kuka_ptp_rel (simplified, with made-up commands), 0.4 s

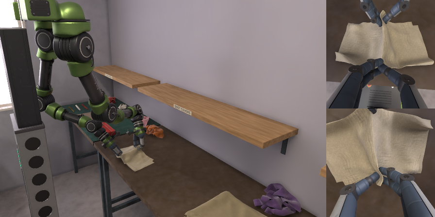R joints -35 21 58 -28 -101 -57, 475 12 834, -6 7 -100, -2 100 7, 0, tips 0 -10 143, 12 3 145, -12 4 144. L joints -48 -24 100 10 -30 118, 341 6 836, 54 5 -84, -1 -100 -7, 0, tips 0 2 144, 12 -3 146, -12 -3 146. Torso joints 762. Base. Camera -201 -1285 1607, 52 79 -33, 83 -55 0

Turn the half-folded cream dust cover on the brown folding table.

R: PTP_REL {A1 2.18, A2 8.33, A3 -14.63, A4 3.25, A5 0.07, A6 -4.63}
L: PTP_REL {A1 7.70, A2 3.19, A3 -0.35, A4 13.18, A5 -10.03, A6 -9.06}
L: GRIP(47.9)
L: SET_thumb({thumb_x 0.0, thumb_y 43.1, thumb_z 7.6})
L: SET_index({index_x 0.0, index_y -40.6, index_z 5.5})
L: SET_middle({middle_x 0.0, middle_y -37.5, middle_z 5.6})
